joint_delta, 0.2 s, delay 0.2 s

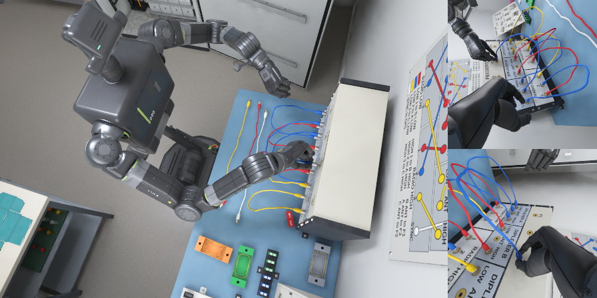R joints 52 12 -26 91 44 -73 -68, 620 -53 286, 76 -3 -64, 4 100 0, 2, tips 14 35 124, 16 60 126, 6 44 64, -10 42 57, -21 41 52. L joints 26 46 -18 126 45 -66 -46, 491 227 236, 73 24 -64, -31 95 0, 12, tips 15 -28 125, 15 -66 125, 6 -44 74, -10 -40 66, -21 -39 60. Torso joints 387. Base. Camera 529 -346 1150, -21 29 -93, 95 29 -12

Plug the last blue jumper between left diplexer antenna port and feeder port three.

R469521480530466589489498t500509497i501491497m500500500r500500500l500500500 L501499499498501500499499t500500500i500500500m500500500r500500499l500500500 B500500500
